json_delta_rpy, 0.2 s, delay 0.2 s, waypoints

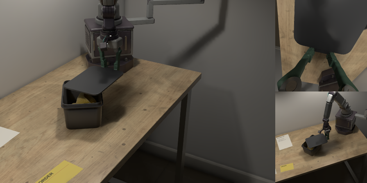R 348 -75 1008, 0 1 -100, -68 -73 -1, 35. Camera 1614 -361 1585, -84 27 -47, 29 96 2

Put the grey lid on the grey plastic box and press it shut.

{"arm": {"position": {"x": -16.2, "y": -81.9, "z": -1.5}, "rotation": {"roll": -0.6, "pitch": -0.1, "yaw": 25.4}, "grip": 0.29}}
